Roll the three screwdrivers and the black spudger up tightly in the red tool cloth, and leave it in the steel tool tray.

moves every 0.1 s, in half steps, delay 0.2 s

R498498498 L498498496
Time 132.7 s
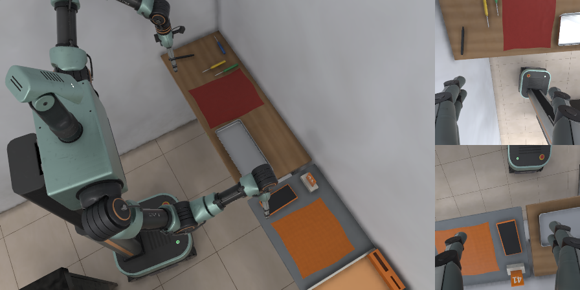C565 R529825347500600500464500593126t500425646i512574647m488574647e459791320 L441788492500600500536500407126t500575645i512426647m488426647e371690489

hold
L500498494498496498500
L503502492496490494500
L509506487493484490500
L515508483489478489500
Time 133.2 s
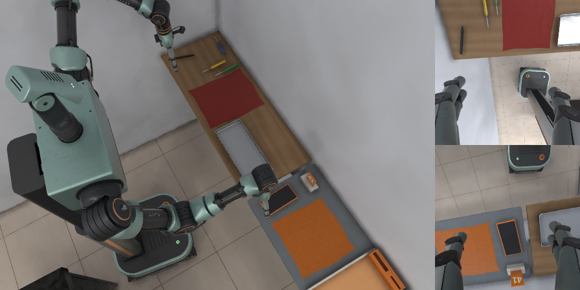C565 R529825347500600500464500593126t500425646i512574647m488574647e459791320 L441788492501600499538499407126t500575645i512426647m488426647e371690489

L518510479485472487500
L524512476483464483500
L528512476479458482500
L532510474474452480500
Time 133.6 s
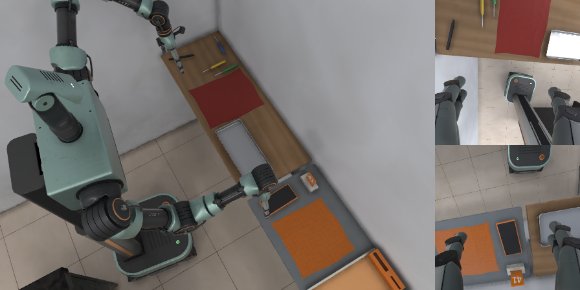C565 R529825347500600500464500593126t500425646i512574647m488574647e459791320 L445791489510599491553487416126t500575645i512426647m488426647e370693490

L536508473470446478500
L540506473464442479500
L544502477458436479500
L545498483454434479500
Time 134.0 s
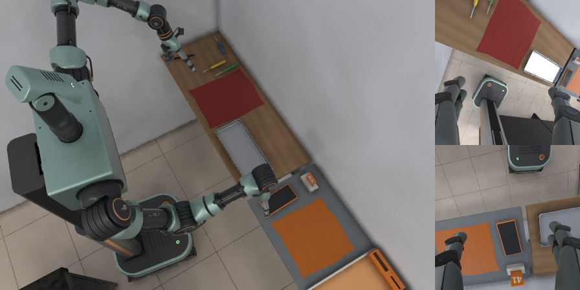C565 R529825347500600500464500593126t500425646i512574647m488574647e459791320 L454793483531593479576463446126t500575645i512426647m488426647e365701492

R500500496 L545496487450430480500
L543492491444426480500
L542488499439424483500
L539486507433424483500
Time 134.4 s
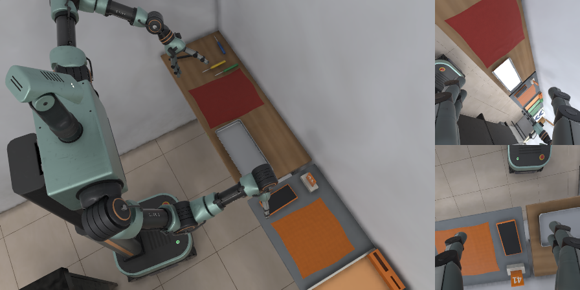C565 R529825347500600500464500593126t500425646i512574647m488574647e459791320 L465793480557577471581442505126t500575645i512426647m488426647e360712494

L533488518429424483500
L528488526426424481500e471570490
L521490535424426482500e469572484
L513492541420428480500e470570480
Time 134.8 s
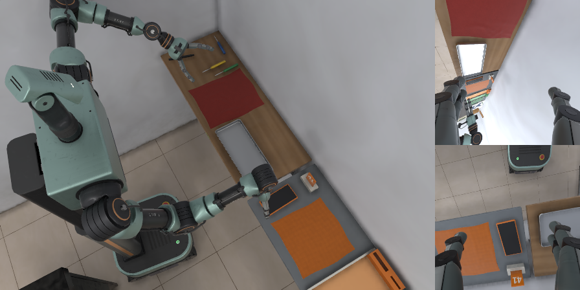C565 R529825347500600500464500593126t500425646i512574647m488574647e459791320 L474790483581554477552454573126t500575645i512426647m488426647e355724493

L503498546420430480500e474566478
L494504551418432480500e476566478
L486510553420434478500e476562472
L478516554422436476500
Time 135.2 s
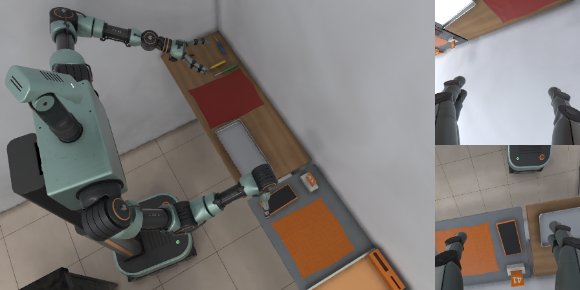C565 R529825347500600500464500593126t500425646i512574647m488574647e459791320 L477790494594534498500505600126t500575645i512426647m488426647e349739489

L470524550424438476500
L465528547428442475500
L461534541432446475500
L457538537438448475500
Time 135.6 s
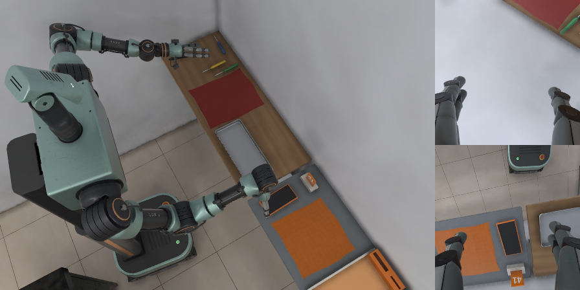C565 R529825347500600500464500593126t500425646i512574647m488574647e459791320 L473794506593524526464560572126t500575645i512426647m488426647e344751484

L456538531442450474500
L458536525448456476500
L457536519454458477500
L463534513463464483500
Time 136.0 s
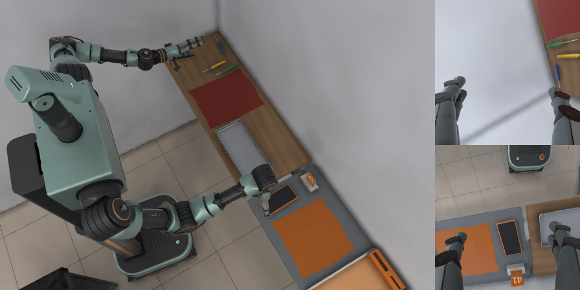C565 R529825347500600500464500593126t500425646i512574647m488574647e459791320 L464803515584525549461590521126t500575645i512426647m488426647e341761477

L467532509467468484500
L470526506473474486500
L474520504479478488500
L480514501485484491500
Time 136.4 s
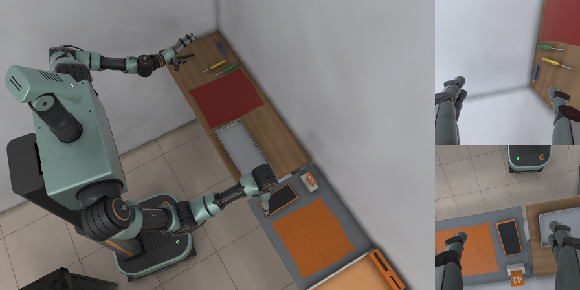C565 R529825347500600500464500593126t500425646i512574647m488574647e459791320 L456811518573530562473595487126t500575645i512426647m488426647e339768471

L488508499490490495500
L492504499
hold
hold
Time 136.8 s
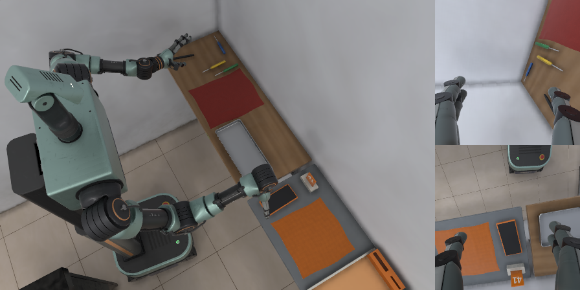C565 R529825347500600500464500593126t500425646i512574647m488574647e459791320 L453814519568532566480595474126t500575645i512426647m488426647e338770469

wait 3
L498494496
L498494494
hold
hold
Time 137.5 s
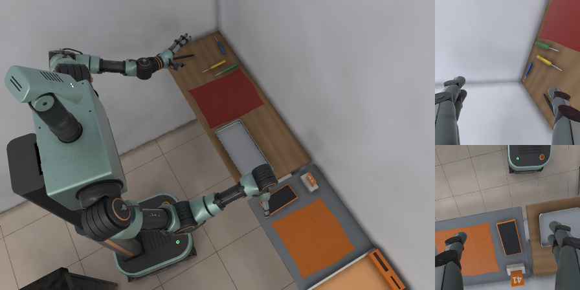C565 R529825347500600500464500593126t500425646i512574647m488574647e459791320 L453814519568532566480595474126t500575645i512426647m488426647e338770469

hold
B505505500
B515515500
B526526499
B529529499
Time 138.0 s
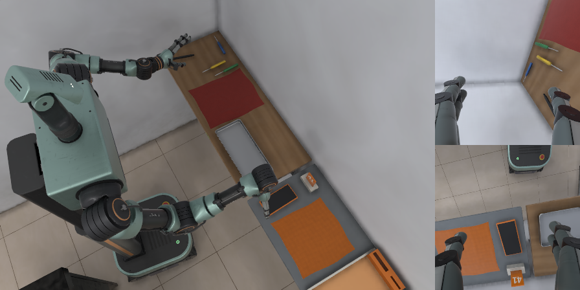C565 R530825348500600500464500593126t500425646i512574647m488574647e459791321 L453813519568532566480595474126t500575645i512426647m488426647e338769470

B526526499
B516516500
hold
hold
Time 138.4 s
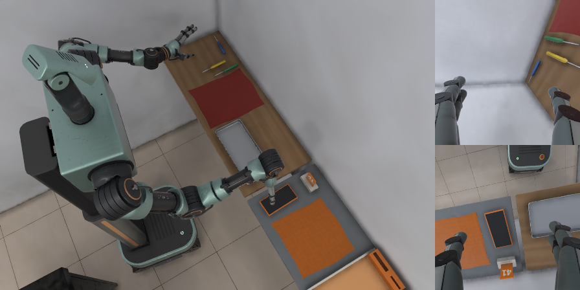C565 R537825363500600499464500593126t500425646i512574647m488574647e466791335 L460815535568533566480594473126t500575645i512426647m488426647e345770484

hold
hold
hold
hold
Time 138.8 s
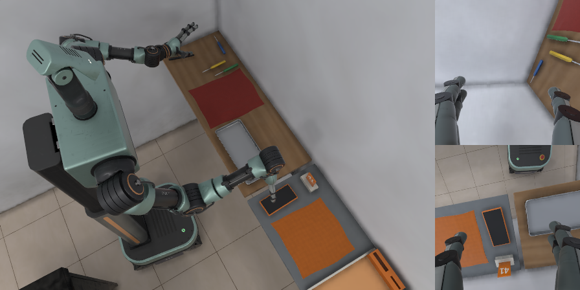C565 R536825362500600500464500593126t500425646i512574647m488574647e466792336 L460813534568532566480595475126t500575645i512426647m488426647e345769486

hold
hold
hold
hold
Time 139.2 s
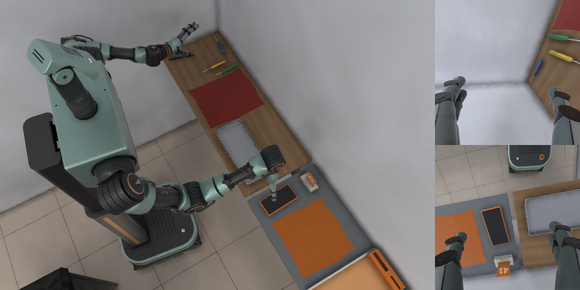C565 R537825365500600499464500593126t500425646i512574647m488574647e466791337 L461814536568533566480594474126t500575645i512426647m488426647e346770486

R500502498 L498502498
R502516502e502516504 L500518502e502522498
R500534502e502534502 L500534502e502536500
R498546498e500544500 L500544500e502550498
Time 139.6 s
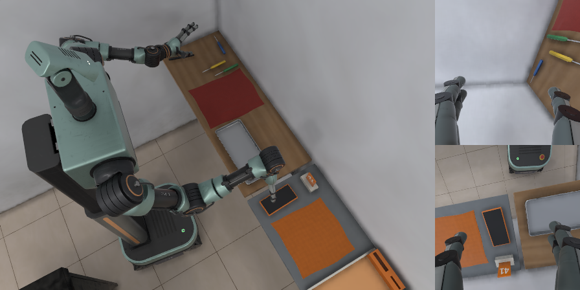C565 R537825363500600500464500593126t500425646i512574647m488574647e466791336 L460814535568532566480595474126t500575645i512426647m488426647e346770485

R498550498e498542500 L500548496e501554490
R498546496e500542500 L498544494e501552492
R498542496e500542500 L498540496e502546498
R500530496e504538502 L498528498e501532508
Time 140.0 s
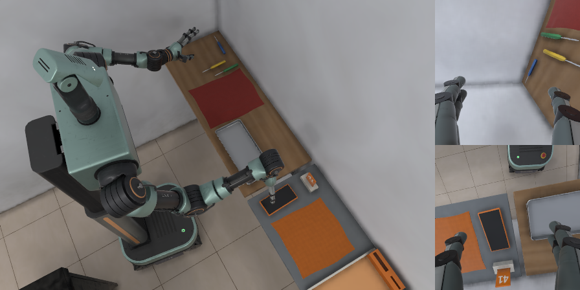C565 R537834364500600500464500593126t500425646i512574647m488574647e466799337 L461823536568532566480594474126t500575645i512426647m488426647e346779484

R500516498e504528502 L498514500e499516512
hold
hold
hold
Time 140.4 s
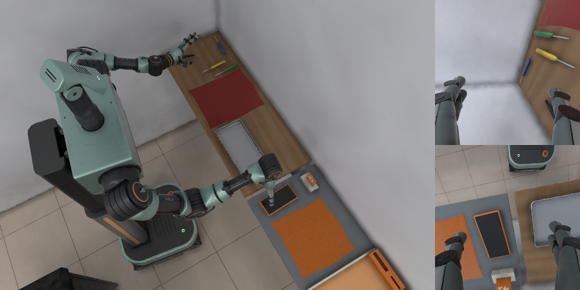C565 R537842364500600500464500593126t500425646i512574647m488574647e466807337 L460830536568532566480595474126t500575645i512426647m488426647e346786486

L498498496
Lt500497500i500503500m500503500
L498500498498498500500t500489500i500511500m500511500
L496500500496498500500t500488500i500512500m500512500
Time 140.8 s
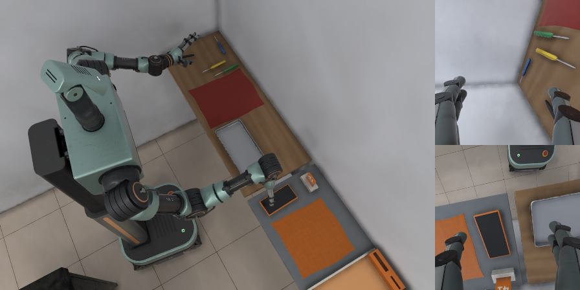C565 R537841364500600500464500593126t500425646i512574647m488574647e466807337 L460830535568532566480595474126t500575645i512426647m488426647e346786486

R498498498 L494502502492496503500t500490500i500511500m500511500
L492504503488492505500t500492500i500511500m500511500
L490506505484488505500t500494500i500511500m500511500
L488510507481486507500t500494500i500511500m500511500
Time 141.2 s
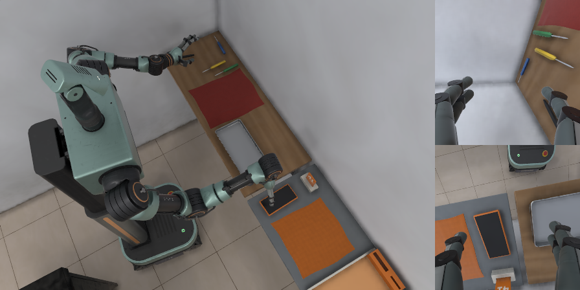C565 R537841364500600500464500593126t500425646i512574647m488574647e466807337 L460831536567535566480593470108t500563646i512438647m488438647e346785487

L489512509479486508500t500494500i500511500m500511500
L487512509479486508500t500493500i500511500m500511500
L487512509479486508500t500492500i500511500m500511500
L487512509479484508500t500492500i500512500m500512500
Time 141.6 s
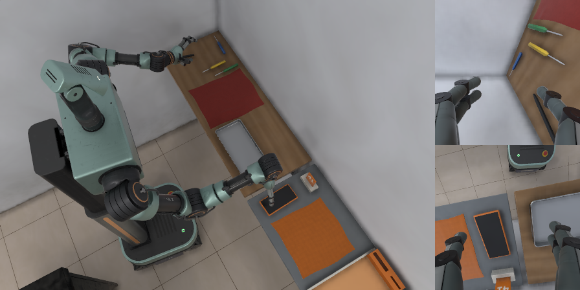C565 R537841364500600500464500593126t500425646i512574647m488574647e466808337 L458834538558547566479587456087t500555646i512451647m488451647e348783489

L487512509479484508500t500491500i500512500m500512500
L487512509477486508500t500491500i500512500m500512500
L487510509477486508500t500491500i500512500m500512500
L487510511479484508500t500489500i500512500m500512500
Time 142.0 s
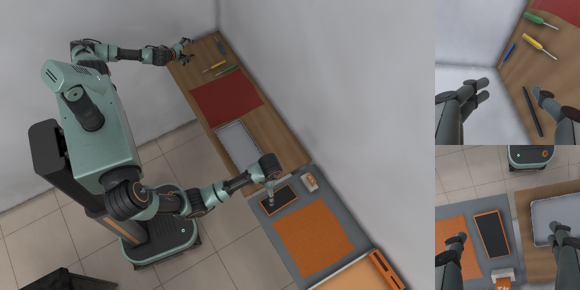C565 R537841364500600500464500593126t500425646i512574647m488574647e466808337 L455837540548560564480578441064t500546646i512465647m488465647e350782492

L487512511479484508500t500488500i500506500m500506500
L487512509477484508500t500488500i500505500m500505500
L487512509479486510500t500487500
L487512509479486508500t500495498i500506498m500506498
